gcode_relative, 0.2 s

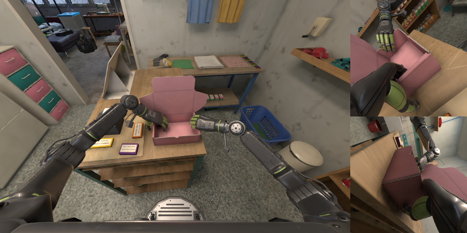R 507 -115 30, 61 29 -74, -4 94 34, 10, tips 15 36 123, 21 58 125, 5 63 125, -12 68 122, -26 75 109. L 494 104 19, 7 2 -100, 2 100 2, 71, tips 15 -4 124, 21 -91 125, 4 -89 125, -13 -90 121, -28 -92 108. Base. Head 0 48. Camera 102 0 563, 67 0 -75, 0 -100 0

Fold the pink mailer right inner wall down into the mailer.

T1 G91 G1 X0.0 Y0.0 Z0.0 A0.0 B0.0 C0.0 S29.2
T1 M100 (thumb) -0.1 -11.3 0.3
T1 M100 (index) 0.0 11.7 0.1
T1 M100 (middle) 0.0 8.6 0.2
T1 M100 (ring) 0.0 7.1 0.2
T1 M100 (little) -0.7 6.5 0.0
T2 G91 G1 X0.0 Y0.0 Z0.0 A0.0 B0.0 C0.0 S71.2
T2 M100 (index) 0.0 1.3 0.0
